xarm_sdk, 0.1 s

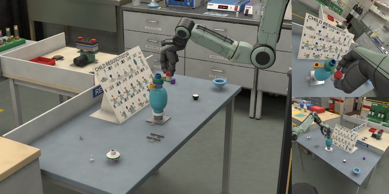R 513 164 266, -1 0 -100, 93 -37 -1, 28, tips 19 33 148, 31 80 150, 8 80 149, -13 51 69. Base. Camera -903 1617 994, 68 -62 -39, -68 -73 -2
arm.set_servo_cartesian([512.6, 163.7, 266.1, -179.7, 0.2, 68.3])
arm.set_gripper_position(209)
arm.move_thumb(19.1, 32.6, 148.0)
arm.move_index(30.6, 79.8, 149.5)
arm.move_middle(8.1, 80.4, 149.4)
arm.move_ring(-13.3, 50.9, 69.3)
base.move(0.0, 0.0, 0.0)

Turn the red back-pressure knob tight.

arm.set_servo_cartesian([513.9, 163.5, 266.1, -179.9, -0.2, 85.1])
arm.set_gripper_position(231)
arm.move_thumb(19.1, 31.3, 148.0)
arm.move_index(30.6, 81.1, 149.5)
arm.move_ring(-13.3, 50.1, 75.9)
